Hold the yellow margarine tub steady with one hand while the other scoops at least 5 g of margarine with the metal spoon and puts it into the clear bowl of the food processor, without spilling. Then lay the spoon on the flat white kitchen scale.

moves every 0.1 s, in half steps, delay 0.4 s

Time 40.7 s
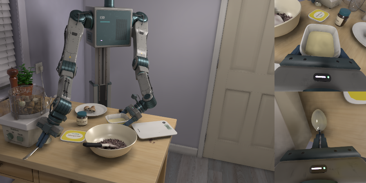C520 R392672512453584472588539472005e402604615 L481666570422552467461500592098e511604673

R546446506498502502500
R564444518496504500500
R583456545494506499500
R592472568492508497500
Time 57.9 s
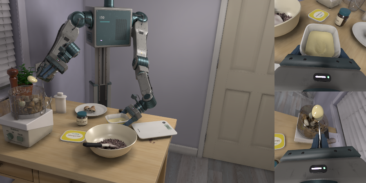C520 R378603566428546448436427525008e367627651 L481667570422553467461500592098e511604673

R527462493576516606500
R526456489582512599500
R519462480588506589500
R510472469589500580500
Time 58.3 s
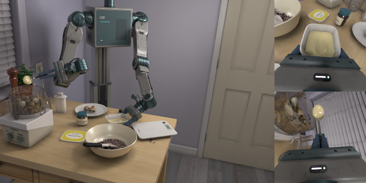C520 R380601567405501469499400502008e388634657 L481667570422552467461500592098e511604673

R495492455585490565500
R483510445580482550500
R475524440576478540500
R473528440572478535500
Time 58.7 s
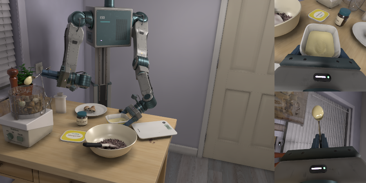C520 R383596564412468465545421458008e388636661 L481667570422552467461500592098e511604673

R476526449563480528500
R483522460552484523500
R498522484535490514500
R509522505519494508500
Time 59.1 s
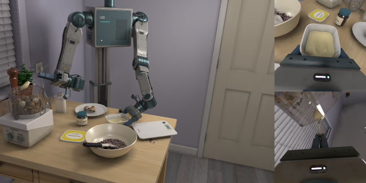C520 R379599552430468437571472435008e373634664 L481667570422552467461500592098e511604673

R519522523
R520516531502498502500
R520504531
R518494530
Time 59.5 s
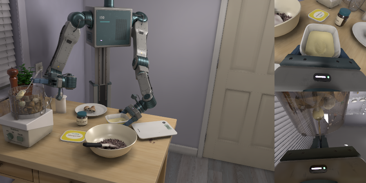C520 R377603547437477425577495437008e365632665 L481667570422553467461500592098e511604673

R519486527
R517478524
R516472520
R512468518
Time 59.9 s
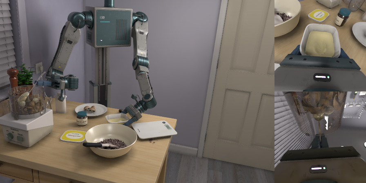C520 R381606552439478424578498438009e367634669 L481667570422552467461500592098e511604673

R510466517
R510466517
R512466518
R512466518
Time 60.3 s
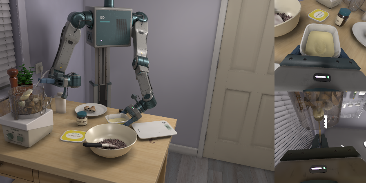C520 R384603555439478424578498438009e369635670 L481667570422552467461500592098e511604672

R503466506
R493464493
R484466482
R479472477
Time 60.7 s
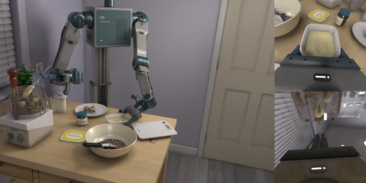C520 R386597557439478424578498438009e370635670 L481667570422552467461500592098e511604673

R484482484
hold
hold
R501494504
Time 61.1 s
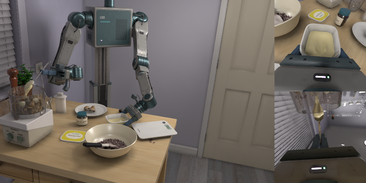C520 R384592555439478424578498438009e367633666 L481667570422552467461500592098e511604672

hold
hold
hold
hold
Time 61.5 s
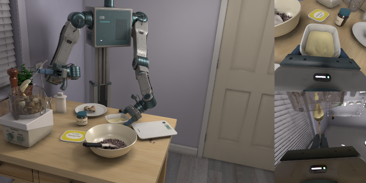C520 R382591553439478424578498438009e366632665 L481667570422552467461500592098e511604673

hold
hold
hold
hold
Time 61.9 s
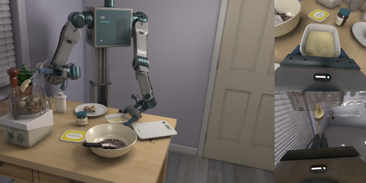C520 R382591553439478424578498438009e366632664 L481667570422552467461500592098e511604673

hold
hold
hold
hold
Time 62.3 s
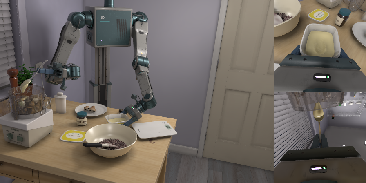C520 R382591553439478424578498438009e366632664 L481667570422552467461500592098e511604673

R493510495502500498500
R486526486506500497500
R482538480507500495500
R486540482507500495500
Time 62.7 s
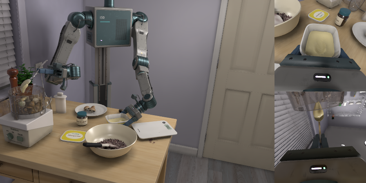C520 R382591553439478424578498438009e366632664 L481667570422552467461500592098e511604673

R493538491505500495500
R500536502
R505532511
R506528513
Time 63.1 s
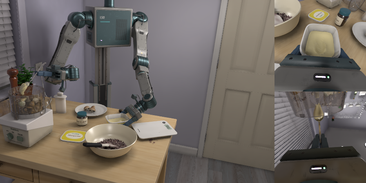C520 R380596550438482423578498437009e364631664 L481667570422552467461500592098e511604673

R508520515
R510514515
R510506515
R510500515
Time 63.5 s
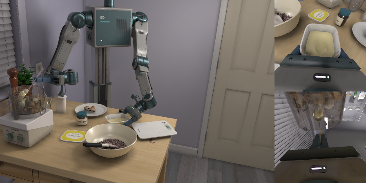C520 R380604550438485423578498437009e365632666 L481667570422552467461500592098e511604673

R508492515
R508488515
R508486513
R509484511
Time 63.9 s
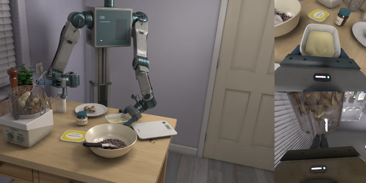C520 R381606552438484423578498437009e367634669 L481667570422552467461500592098e511604673

R509482511
R508484513
R506484513
R506482513
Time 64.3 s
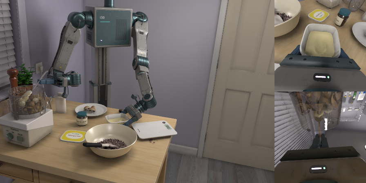C520 R383605554438485423578498437009e368634670 L481667570422552467461500592098e511604673

R507480511
R507480511
R508484515
R512486520
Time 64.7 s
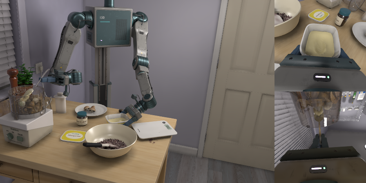C520 R384602555438485423578498437009e369635670 L481667570422552467461500592098e511604672

R513484522
R512476518
R505464509
R498454498
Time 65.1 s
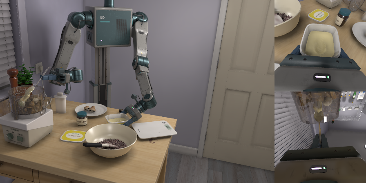C520 R385600557438485423578498437009e370635671 L481667570422552467461500592098e511604672

R489454489
R486460486
R489474491
R496486498
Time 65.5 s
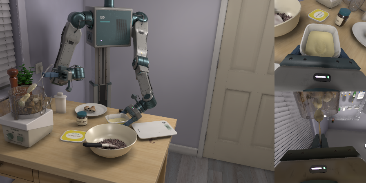C520 R387596559438485423578498437009e371635669 L481667570422552467461500592098e511604672

hold
hold
hold
hold
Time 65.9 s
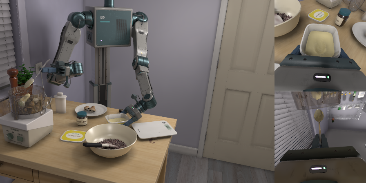C520 R385590556438485423578498437009e368633665 L481667570422552467461500592098e511604672

hold
hold
R501496506490504497500
R501498510479508489500
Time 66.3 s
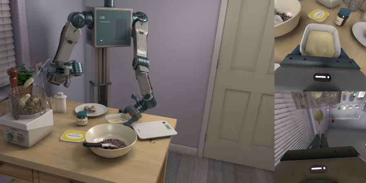C520 R385590556438485423578498437009e368633665 L481667570422552467461500592098e511604673

R502500516464512481500
R504502521449516476500
R505506527433522468500
R506510533420526460500
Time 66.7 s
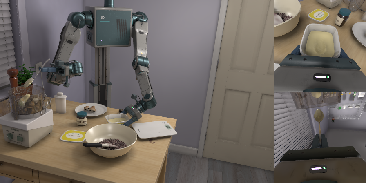C520 R385590556437483424577495437009e370634665 L481667570422553467461500592098e511604673

R506516535410526449500
R502524532405524440500
R499532526402516431500
R496538520403510423500
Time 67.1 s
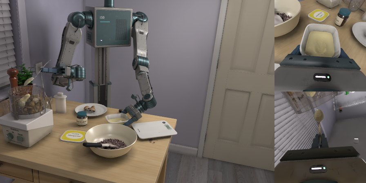C520 R385592560425473439566462436009e382636665 L481667570422552467461500592098e511604672

R496538514405504418500
R499534510412500415500
R501526506419492409500
R506520503425486406500
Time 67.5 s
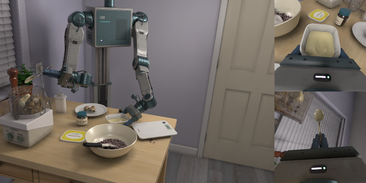C520 R385597564409477466535412467009e394636658 L481667570422552467461500592098e511604672

R508512499433482409500
R510508497442482418500
R510504499450486431500
R510502499460488445500
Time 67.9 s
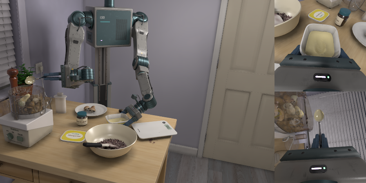C520 R385604565407516466475406523009e394634654 L481667570422552467461500592098e511604673

R508500499471492460500
R506500501479494473500
hold
R504496502495498493500
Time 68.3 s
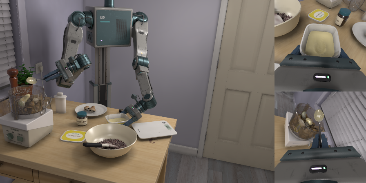C520 R387605564425541449436438545009e383632653 L481667570422552467461500592098e511604673

hold
hold
R500496504
hold
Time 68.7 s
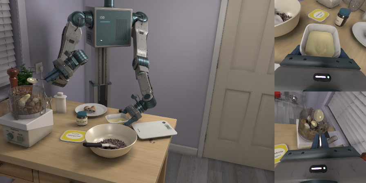C520 R387606564431545443428450548009e378631654 L481667570422552467461500592098e511604673

hold
R522494503500492498500 L501494504500500500512
R550494500502482496500
R587498497505468493500
